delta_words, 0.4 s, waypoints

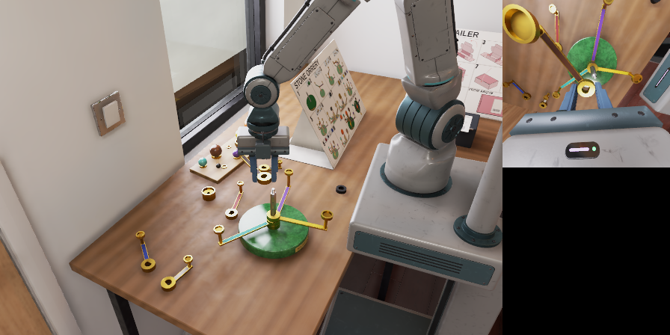R 11 567 761, 0 100 1, 100 0 -4, 33. Base. Camera 758, -2 58 81, 100 3 0

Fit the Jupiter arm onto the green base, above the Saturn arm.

R right 21 down 36 away 5 tipnear 1 close 33 B500500500
